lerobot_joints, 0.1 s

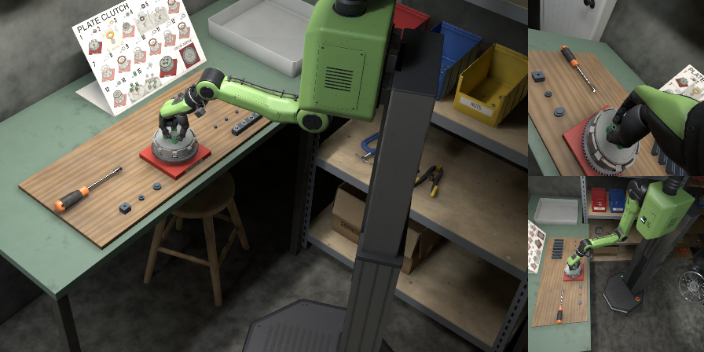R joints 3 1 98 -64 2, 509 -165 968, 1 0 -100, 100 -4 1, 9, tips 15 30 125, 16 64 125, 6 44 69, -10 41 63. Torso joints 928. Base. Camera -66 1321 2317, 15 -71 -69, -97 -24 4
{"j1.pos": 3.1, "j2.pos": 1.3, "j3.pos": 98.4, "j4.pos": -63.9, "j5.pos": 2.5, "grip.pos": 10, "thumb_x.pos": 15.5, "thumb_y.pos": 30.0, "thumb_z.pos": 124.5, "index_x.pos": 15.9, "index_y.pos": 64.3, "index_z.pos": 125.5, "middle_x.pos": 6.0, "middle_y.pos": 44.2, "middle_z.pos": 69.3, "ring_x.pos": -9.6, "ring_y.pos": 40.6, "ring_z.pos": 62.8, "t1.pos": 928.4, "forward.pos": 0.0, "left.pos": 0.0, "turn_left.pos": 0.0}

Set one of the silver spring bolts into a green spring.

{"j1.pos": 3.0, "j2.pos": 1.4, "j3.pos": 99.7, "j4.pos": -65.1, "j5.pos": 2.5, "grip.pos": 10, "thumb_x.pos": 15.7, "thumb_y.pos": 30.2, "thumb_z.pos": 124.4, "index_x.pos": 15.9, "index_y.pos": 63.9, "index_z.pos": 125.9, "middle_x.pos": 6.0, "middle_y.pos": 44.3, "middle_z.pos": 71.3, "ring_x.pos": -9.6, "ring_y.pos": 40.6, "ring_z.pos": 65.8, "t1.pos": 928.5, "forward.pos": 0.0, "left.pos": 0.0, "turn_left.pos": 0.0}
